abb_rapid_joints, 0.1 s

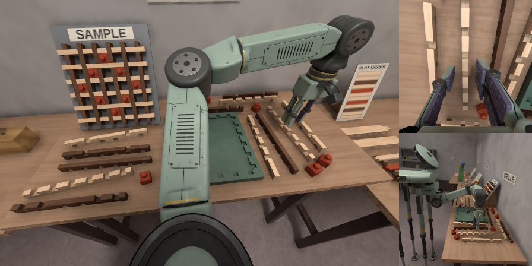R joints -1 113 82 88 66 99 85, 584 -380 71, -1 1 -100, -9 100 1, 36. Torso joints 507. Base. Head -7 47. Camera 236 -10 416, 68 -8 -73, -12 -99 0
MoveAbsJ [-1.2,113.4,82.0,88.1,66.0,98.7,84.7], vmax, fine, tool0;
g_MoveTo 35.9;
Set_torso [507.2];
Set_base [0.0,0.0,0.0];
Set_head [-7.0,46.9];

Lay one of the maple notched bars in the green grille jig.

MoveAbsJ [-1.7,112.7,82.3,89.4,67.0,97.4,84.3], vmax, fine, tool0;
g_MoveTo 27.2;
Set_head [-7.1,46.9];
